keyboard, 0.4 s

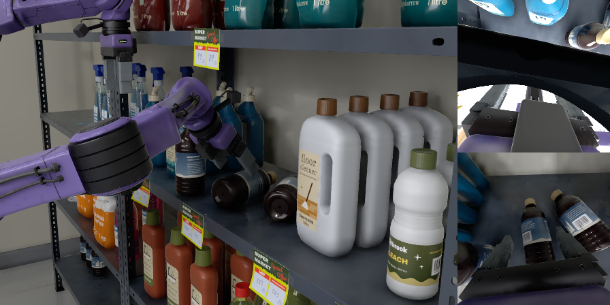R 17 280 1073, 47 74 48, 72 0 -69, 88. L -267 121 1213, 0 100 0, 52 0 -85, 94. Camera 371, 0 23 97, 100 0 0

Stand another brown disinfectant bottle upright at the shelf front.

R> d23 f39 w23 k7 q1 j6
